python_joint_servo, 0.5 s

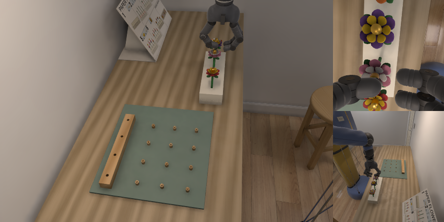R joints 96 57 -116 116 -70 -6 -45, 635 -359 194, -1 0 -100, -97 -23 1, 17, tips 0 -21 159, 15 19 160, -15 19 161. Torso joints 900. Base. Camera 427 575 817, 31 -63 -71, -92 -38 -6
arm.servo_j([1.677, 0.987, -2.020, 2.025, -1.222, -0.100, -0.793])
arm.gripper.move(0.017)
arm.move_thumb(0.000, -0.021, 0.159)
arm.move_index(0.015, 0.019, 0.160)
arm.move_middle(-0.015, 0.019, 0.161)
torso.move(0.900)
base.move(0.000, 0.000, 0.000)

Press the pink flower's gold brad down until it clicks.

arm.servo_j([1.757, 1.079, -1.987, 1.950, -1.307, -0.009, -0.947])
arm.gripper.move(0.098)
arm.move_thumb(0.000, -0.062, 0.176)
arm.move_index(0.015, 0.061, 0.178)
arm.move_middle(-0.015, 0.060, 0.178)
